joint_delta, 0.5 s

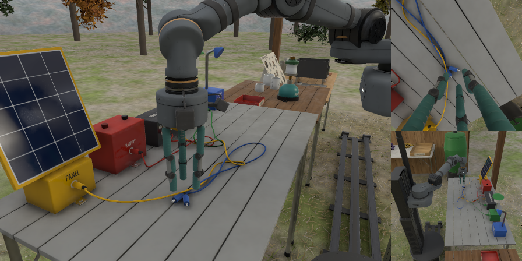R joints -27 -28 68 50 -20 73 -59, 486 481 869, -1 0 -100, -100 -6 1, 40. Torso joints 790. Base. Camera 223 951 1195, 42 -83 -36, -89 -45 0

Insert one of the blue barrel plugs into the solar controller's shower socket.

R490502526486503486261486 B500500500
